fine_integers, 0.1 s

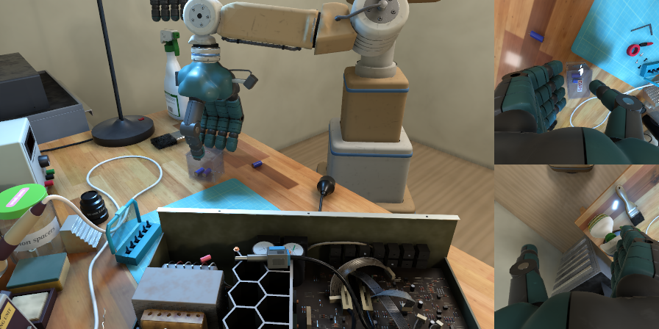R 615 63 313, 0 0 -100, 0 100 0, 156, tips 0 -96 181, 43 93 184, 14 93 184, -14 93 184, -43 93 184. L 437 519 82, 5 16 -99, 24 96 16, 50, tips 0 39 180, 43 -36 183, 14 -36 183, -14 -36 183, -43 -36 183. Camera 217 1244 449, 16 -86 -49, -99 -15 -4
61464,6311,31334,-17,-31391,36,15640,0,-9582,18063,4273,9285,18368,1425,9285,18368,-1424,9285,18368,-4273,9285,18368,43658,51868,8240,3860,30811,2500,4973,0,3940,17994,4273,-3613,18348,1424,-3613,18348,-1425,-3613,18348,-4273,-3613,18348

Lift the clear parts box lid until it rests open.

61490,6312,31312,-6,-31404,21,15640,0,-9581,18064,4273,9284,18368,1425,9284,18368,-1424,9284,18368,-4273,9284,18368,43403,51609,7232,3865,30807,2512,4987,0,3929,17998,4273,-3651,18355,1424,-3651,18355,-1424,-3651,18355,-4273,-3651,18355
